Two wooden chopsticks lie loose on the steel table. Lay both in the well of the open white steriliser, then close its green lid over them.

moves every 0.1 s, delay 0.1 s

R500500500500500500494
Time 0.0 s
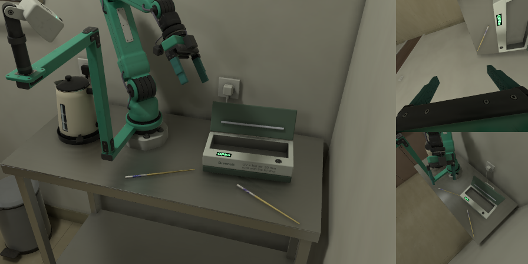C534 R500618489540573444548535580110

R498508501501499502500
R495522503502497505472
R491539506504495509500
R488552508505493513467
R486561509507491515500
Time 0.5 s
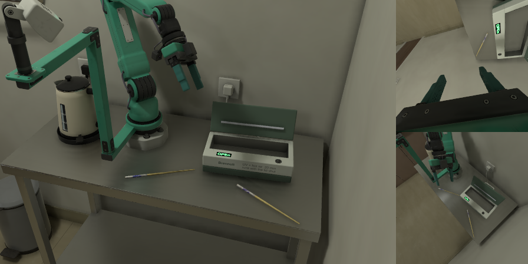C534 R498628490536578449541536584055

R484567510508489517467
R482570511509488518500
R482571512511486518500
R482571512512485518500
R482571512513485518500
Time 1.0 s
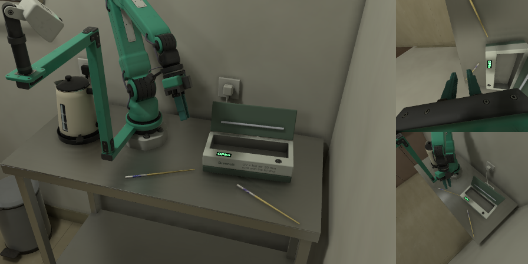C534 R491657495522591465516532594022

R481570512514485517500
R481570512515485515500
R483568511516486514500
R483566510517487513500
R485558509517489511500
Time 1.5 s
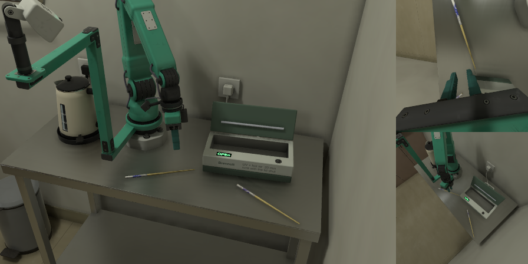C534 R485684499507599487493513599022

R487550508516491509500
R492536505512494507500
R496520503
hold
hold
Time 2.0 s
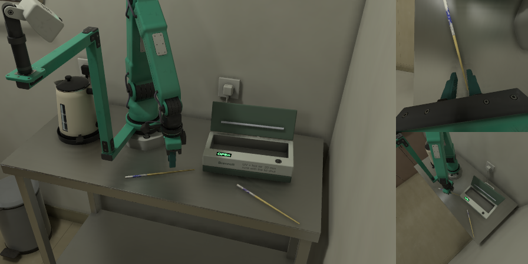C534 R481701502497600506482494598022

R500500500
hold
R500502500
R500510500
R499518501
R499523502
R499523502
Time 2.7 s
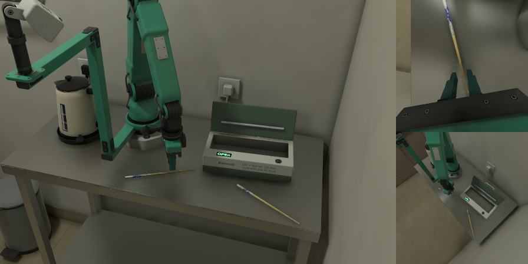C534 R480704502497600506482494598022

R500518501500500500500
R500513500
hold
R500503500
hold
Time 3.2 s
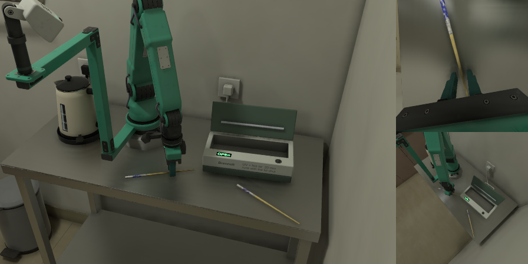C534 R480711502497600506482493598022

R500500500500500500478
hold
hold
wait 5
R500496500
R500490500
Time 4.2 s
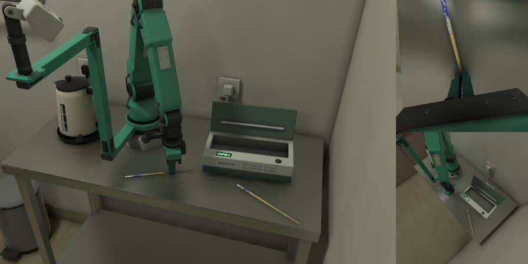C534 R480711502497600506482493598004

R500482500
R501475500500499500500
R503469497496495498500
R506466494492490496500
R509465491489483494500
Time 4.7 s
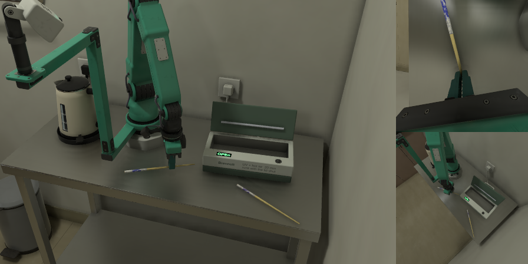C534 R481703502497600505480494598004

R512465490488479494500
R516468490487475495500
R519471491487473495500
R523475492487471496500
R525478494487470497500
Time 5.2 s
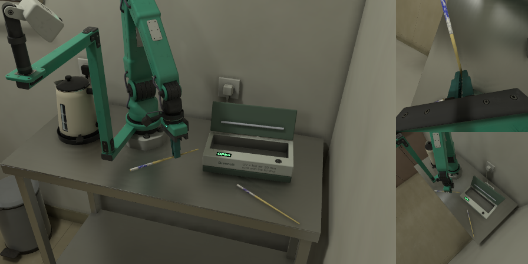C534 R486689498507599489453513587004

R527481497487470497500
R528484499487470498500
R528486502488470499500
R528489504489470500500
R527490506489471500500
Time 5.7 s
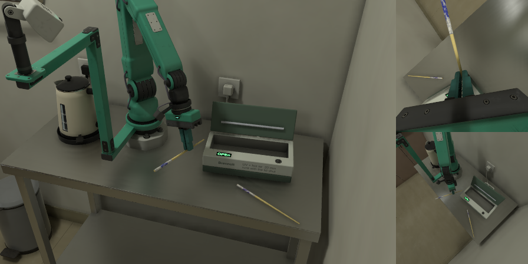C534 R497681497519595475419530551004

R527492508490471501500
R526494510490471502500
R526495511490470503500
R525496512490470503500
R525497513490470503500
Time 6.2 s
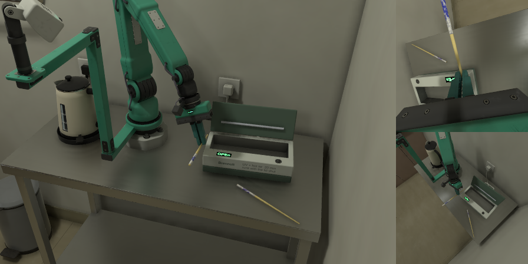C534 R507678499528592471406532512004

R524498514490470503500
R523499514489470503500
R522499515489470504500
R521500515489470504500
R521501515490471505500
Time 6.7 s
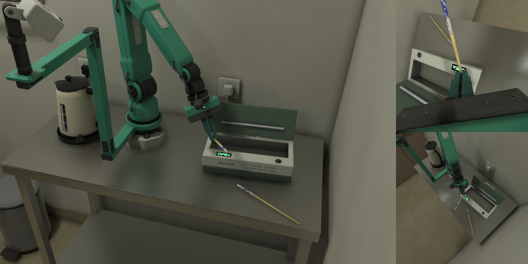C534 R517677504536589472409526467004

R520502515490471506500
R520503515492471507500
R520503515493471509500
R520505514495472511500
R520507513497473513500
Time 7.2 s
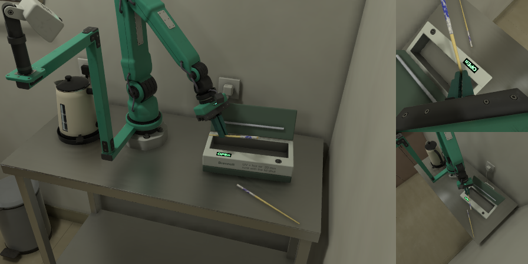C534 R526678511538589477433509426004

R520509512499474516500
R519511511502475518500
R518514510504477520500
R516516509506479521500
R514516508507482520500
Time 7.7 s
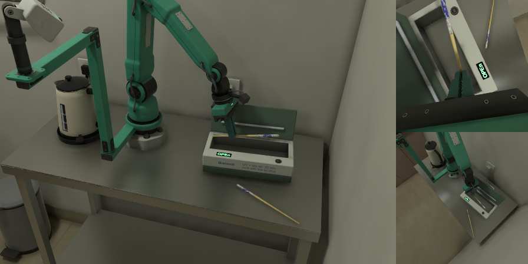C534 R533682515524596488461498408004

R512515506507486519500
R508511504505491513500
hold
hold
hold
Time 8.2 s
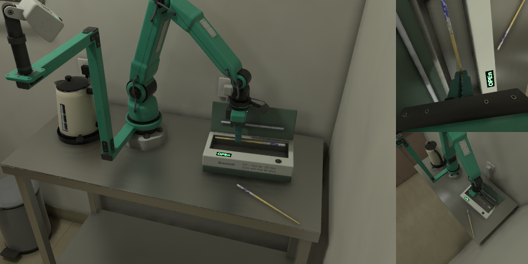C534 R538687517502600499479499402004

R500500500500500500500
hold
R500503500
R500509501
R500518501
R501528501
R500532500
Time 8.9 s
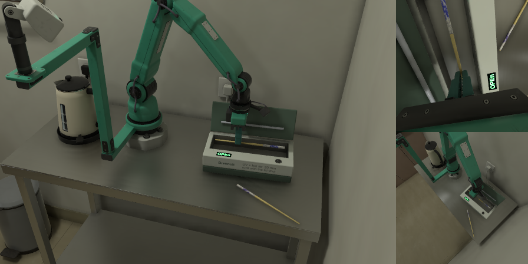C534 R538691517502600499480500402004

R500531500
R500524500
R500517500
R500510500500500500510
R500504500500500500505
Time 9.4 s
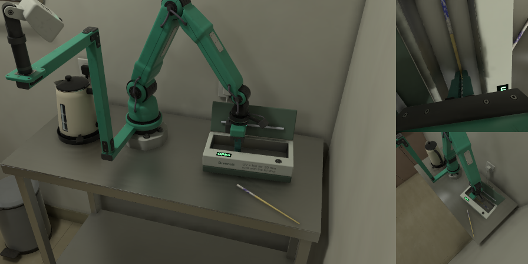C534 R538702518502600499480500402010

hold
R500500500
hold
hold
hold
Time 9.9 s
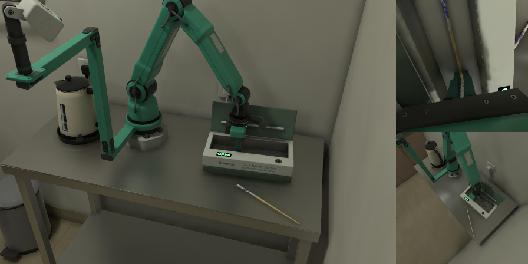C534 R538702517502600499480500402008

hold
R500492500
R500482500
R500467500
R501458498500501499500
R505459490497503493500
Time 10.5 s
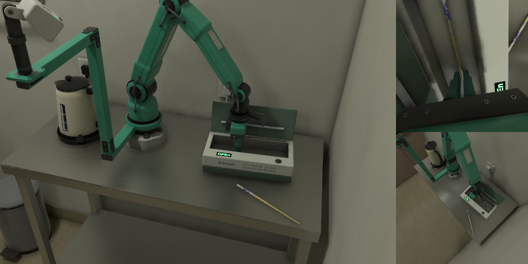C534 R538697517502600499480500402008

R509466479494507486505
R514477467491510480500
R518486458490513477506
R522494450489515477500
R524500445489515477504
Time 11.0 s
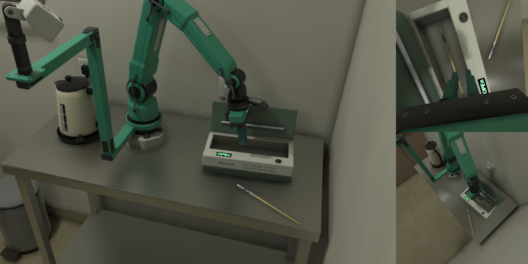C534 R543684506524596487467495406018

R526505441490516478500
R527510439491516480500
R527514438493515483500
R527518438495514486500
R527521439498513490500
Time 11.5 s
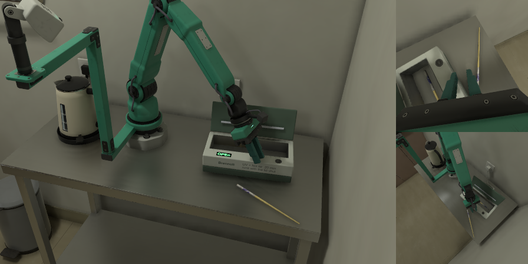C534 R554687482545584468446496416022

R526523441500513492500
R524524445502512495500
R522523450503510497500
R519520457503508499500
R516517465504507500500
